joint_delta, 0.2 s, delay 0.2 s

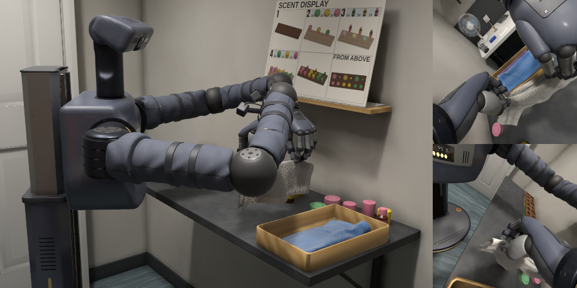R joints 89 31 -69 102 118 -82 -41, 415 -20 984, 0 0 -100, -43 90 0, 1, tips 16 43 122, 22 59 125, 4 59 124, -12 56 122, -27 57 109. L joints 94 34 -76 92 97 -69 -6, 556 46 983, 0 1 -100, -43 90 1, 0, tips 17 -42 122, 21 -59 126, 3 -56 125, -13 -52 121, -28 -54 109. Torso joints 572. Base. Camera 217 -1249 1342, 8 97 -24, 100 -8 1

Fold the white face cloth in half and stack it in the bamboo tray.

R464526507456507450385499t501513494i499490496m500496499r500499500l500500500 L486464479476447534561499t500484493i500512496m501504499r500500500l500500500 B500500500
